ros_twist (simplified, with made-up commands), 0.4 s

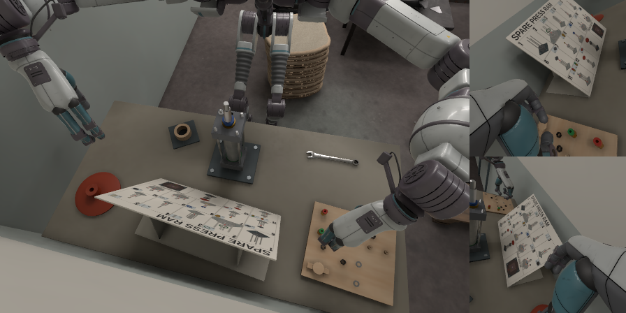R 718 -353 304, 0 0 -100, 80 60 0, 87, tips 21 4 153, 34 111 155, 10 111 155. L 861 297 111, 3 1 -100, -62 79 0, 8, tips 24 -38 133, 26 -78 135, 9 -55 92. Base. Camera 999 88 789, -42 -13 -90, -16 98 -6

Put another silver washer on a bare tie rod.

right_twist: {linear: {x: 0.000, y: 0.000, z: 0.000}, angular: {x: 0.00, y: 0.00, z: 0.00}}
right_gripper: {position: 0.087}
right_thumb: {thumb_x: 0.000, thumb_y: 0.000, thumb_z: 0.000}
right_index: {index_x: 0.000, index_y: 0.000, index_z: 0.000}
right_middle: {middle_x: 0.000, middle_y: 0.000, middle_z: 0.000}
left_twist: {linear: {x: 0.105, y: 0.148, z: -0.126}, angular: {x: -0.03, y: 0.05, z: -0.02}}
left_gripper: {position: 0.008}
left_thumb: {thumb_x: 0.000, thumb_y: 0.000, thumb_z: 0.000}
left_index: {index_x: 0.000, index_y: 0.000, index_z: 0.000}
left_middle: {middle_x: 0.000, middle_y: 0.000, middle_z: 0.000}
cmd_vel: {linear: {x: 0.000, y: 0.000}, angular: {z: 0.000}}
